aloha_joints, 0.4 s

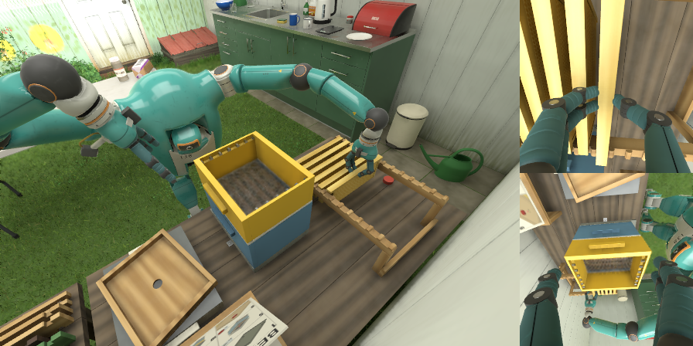R joints 137 77 -82 93 -47 91 54, 459 -161 1186, 0 37 -93, -100 2 0, 126, tips 0 -75 146, 12 74 146, -12 74 147. L joints 110 61 -115 42 -54 77 -4, 620 450 875, -4 -1 -100, 100 -1 -4, 16, tips 0 16 144, 12 -16 146, -12 -17 145. Torso joints 426. Base. Camera 949 -186 1528, -61 37 -70, 58 81 -8
[1.920, 1.073, -1.998, 0.733, -0.947, 1.340, -0.070, 0.12, 0.000, 0.016, 0.144, 0.012, -0.016, 0.146, -0.012, -0.017, 0.145, 2.389, 1.347, -1.427, 1.631, -0.825, 1.590, 0.938, 1.00, 0.000, -0.075, 0.146, 0.012, 0.074, 0.146, -0.012, 0.074, 0.147, 0.426, 0.000, 0.000, 0.000]

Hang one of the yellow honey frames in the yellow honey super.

[1.926, 1.075, -1.998, 0.732, -0.949, 1.347, -0.070, 0.00, 0.000, -0.013, 0.128, 0.012, 0.008, 0.135, -0.012, 0.006, 0.135, 2.388, 1.347, -1.427, 1.632, -0.826, 1.589, 0.938, 1.00, 0.000, -0.075, 0.146, 0.012, 0.074, 0.147, -0.012, 0.073, 0.147, 0.426, 0.000, 0.000, 0.000]
